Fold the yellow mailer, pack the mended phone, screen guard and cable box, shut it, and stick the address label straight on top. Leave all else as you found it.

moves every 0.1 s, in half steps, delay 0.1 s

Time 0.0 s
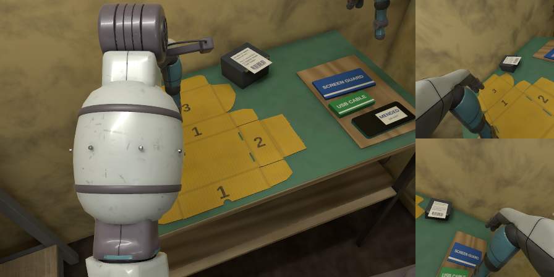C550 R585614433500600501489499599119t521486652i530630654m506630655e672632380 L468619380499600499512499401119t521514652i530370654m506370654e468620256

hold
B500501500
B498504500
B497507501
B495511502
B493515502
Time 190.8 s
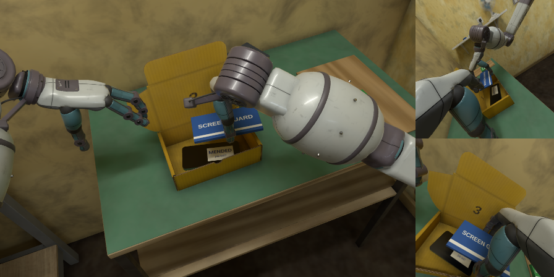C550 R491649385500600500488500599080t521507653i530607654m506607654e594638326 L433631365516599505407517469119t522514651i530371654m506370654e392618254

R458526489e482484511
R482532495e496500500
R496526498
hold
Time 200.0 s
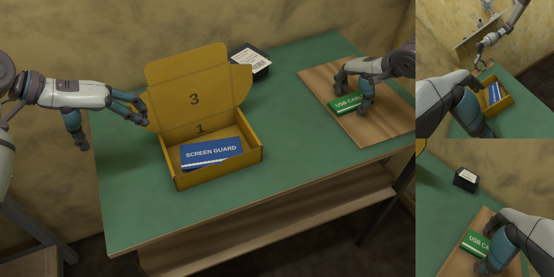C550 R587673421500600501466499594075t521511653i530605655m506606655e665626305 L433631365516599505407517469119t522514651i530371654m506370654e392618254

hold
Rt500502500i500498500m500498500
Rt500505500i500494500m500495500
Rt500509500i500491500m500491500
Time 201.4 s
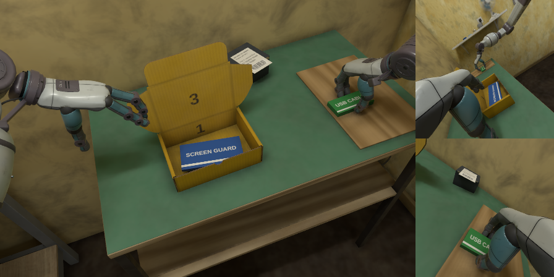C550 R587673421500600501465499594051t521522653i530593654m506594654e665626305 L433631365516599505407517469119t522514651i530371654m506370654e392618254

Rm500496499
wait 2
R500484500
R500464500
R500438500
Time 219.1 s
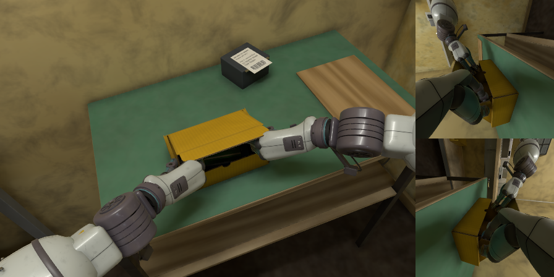C550 R515658382466549580407498463002t521547652i530567654m506572654e663619313 L465658361474549583405503469000t521451651i531435653m507432653e380611225

hold
hold
Rt500502500
R502500502500498498500
R510500502t500501500i500499500
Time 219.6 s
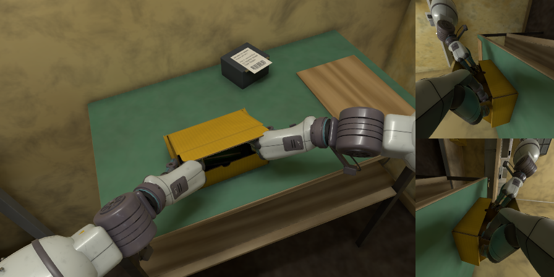C550 R515658382466549580407498462002t521547653i530567654m506571654e663618313 L465658361474549583405503469000t521451651i531435653m507432653e380611225

R516498501500498498500t500499500i500500499 Lt512474489i498524487
R514496496500498498500i500499499m500501500
R512492488t500499500i500496499m500499500
R515482474i500496499
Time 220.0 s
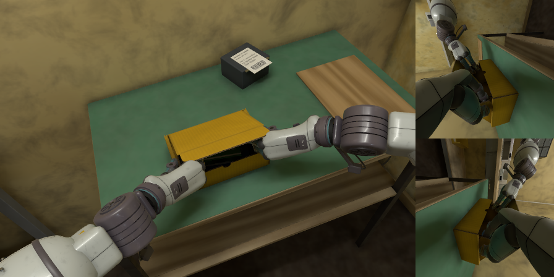C550 R517657381466550580408499461006t521546653i530572656m506573655e665616313 L465658361474549583405503469000t521451651i531435652m507432653e380611225

R519470459t500498500i500497499m500500499
R522464449t500494500i499501498m500505499
R530464453t500498500i499497497m500501498
R549472478498502500500
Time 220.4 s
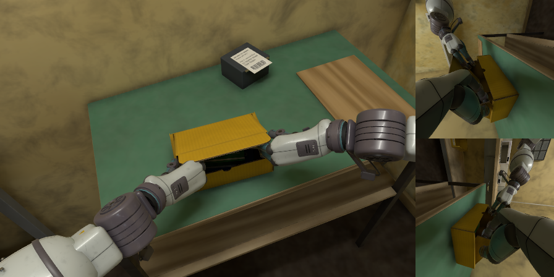C550 R521651372466550580408499461016t521543653i530578656m505579655e671614308 L465658361475549583405503469000t521451651i531435652m507431653e380611225

R566476500494506498500t501501501i500495499m500499500 Lt513474489
R566472508480520497500t501499501i500492498m501497499 Lt504473488i498517493m500508496
R552462502464532495500t501502500i500485497m501490497
R534460497456540495500t501506498i499478495m500483495
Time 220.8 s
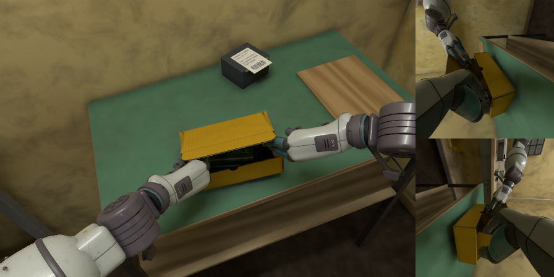C550 R531646371476560576404497472032t522543653i530594658m507596659e676609306 L469657361477549584404505471000t523443650i529426655m506423656e381611226

R518458495454542494500t501508498i499474495 Lt502481489i500526489
R510460494452544494500t500506498 L466520505498494506500t502482491
R508458494450546494500
R506460496450548494500
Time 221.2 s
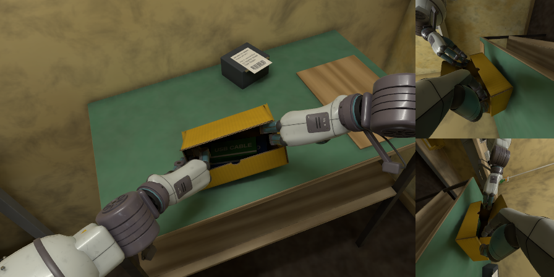C550 R531641367498582558400498500021t522551651i530581656m507603660e667610314 L468656361477549584404505471000t523441648i529422656m506422656e380611226

R502460496452548496500
R498460496454550496500i500498499 Lt502484491
R494462496454550496500e444484546
R482468489454546496500e436486548 Lt501480490i500525490m500509496
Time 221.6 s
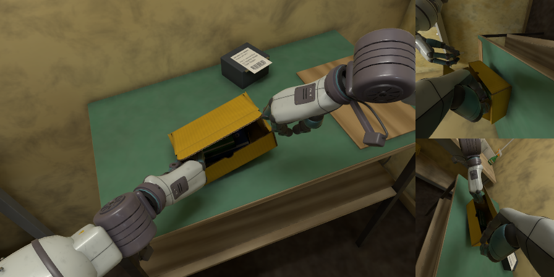C550 R531634365515595527405506531002t522551651i530569653m506577654e656608325 L465658361475549583405503469000t524444649i529427655m506428654e380610225

R476472487456546495500m500498500e432490546
R471476483458546493500t499493502i500503502m500500501e429494542 Lt502479489i501522491
R461478479462546493500t499496502i500500502m500497501
R443486470466548491500t500498502m500497501 Lt502480490i501522491
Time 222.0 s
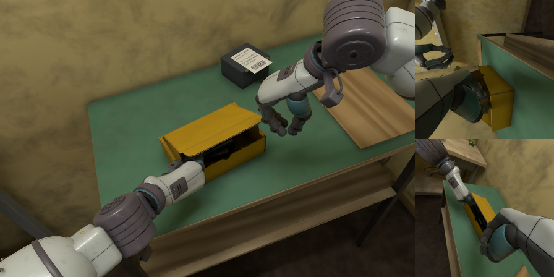C550 R525629360521597491420523556006t521547652i530571655m506576654e641606333 L465658361474549583405502469000t524444649i531428655m506428654e380610225

R423492461472552489500t500502501i500495500m500496500 Lt501481491i498520492m501509496
R405494455480552487500t500503501i500494500m500495500e390478546 Lt501479490i497522491
R402498453486550488500t500504500m500495500e402438551
R409500457488544488500m500495500e416414549 Lt502479490
